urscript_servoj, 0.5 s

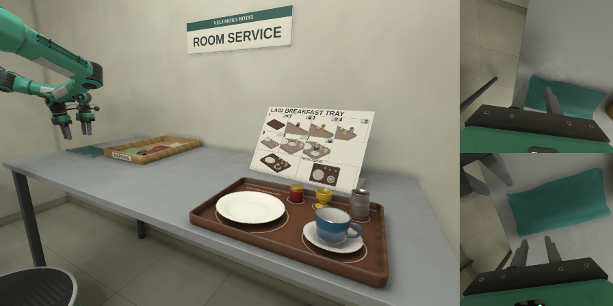R joints 71 -11 -105 75 -114 75 -82, 479 203 88, 13 -1 -99, -9 -100 0, 36. L joints 61 40 -82 86 -109 79 51, 605 243 87, -5 -1 -100, 7 -100 1, 36. Torso joints 793. Base. Camera -174 -1210 335, 83 49 -25, 51 -86 0
servoj([1.2318, -0.1953, -1.8354, 1.3118, -1.9891, 1.3172, -1.4300]) # right
rq_move(172) # right
servoj([1.0698, 0.7014, -1.4316, 1.5056, -1.9008, 1.3874, 0.8825]) # left
rq_move(172) # left
set_torso([0.793])
set_base([0.000, 0.000, 0.0000])

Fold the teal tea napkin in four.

servoj([1.2285, -0.2524, -1.8505, 1.2552, -2.0009, 1.3000, -1.4884]) # right
servoj([1.0718, 0.6984, -1.4388, 1.5042, -1.8994, 1.3870, 0.8179]) # left
set_base([0.000, 0.000, -0.0004])
